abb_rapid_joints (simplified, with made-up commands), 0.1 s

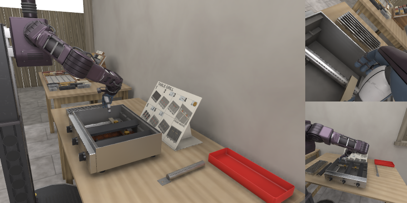R joints 42 69 -73 110 100 -48 -66, 348 -198 145, 0 1 -100, 1 100 1, 71, tips 13 -2 105, 18 81 105, 3 81 105, -10 81 102, -24 82 89. Torso joints 815. Base. Camera 3 -1243 537, 49 81 -31, 86 -51 3
MoveAbsJ [42.2,69.0,-73.4,110.0,100.2,-47.8,-65.7], v10, fine, tool0;
g_MoveTo 70.8;
Set_thumb [12.9,-2.3,104.7];
Set_index [17.6,80.8,105.3];
Set_middle [3.0,81.2,105.1];
Set_ring [-10.4,81.0,102.3];
Set_little [-23.5,81.6,89.1];
Set_torso [815.1];
Set_base [0.0,0.0,0.0];

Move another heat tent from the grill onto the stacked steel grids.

MoveAbsJ [39.9,73.7,-70.8,103.9,109.8,-51.0,-79.3], v300, fine, tool0;
g_MoveTo 71.2;
Set_thumb [12.9,-2.9,104.8];
Set_index [17.6,81.2,105.4];
Set_middle [3.0,81.7,105.1];
Set_ring [-10.4,80.9,102.2];
Set_little [-23.5,81.1,89.0];
